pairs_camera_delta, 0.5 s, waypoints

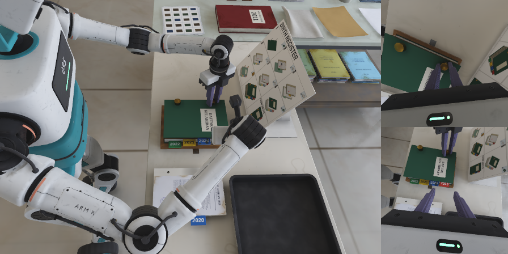R 113 36 834, -6 9 99, 100 -1 6, 60. L 90 -104 1044, -4 58 81, 82 -44 36, 25. Base. Camera 1656, 5 -58 -81

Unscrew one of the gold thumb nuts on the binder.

R: position x=+0 y=+0 z=+0 | L: position x=+0 y=-3 z=+1 rotation rx=+1.2 ry=-5.8 rz=-8.1 grip=+15 | base forward=+0 left=+0 turn_left=+0.0
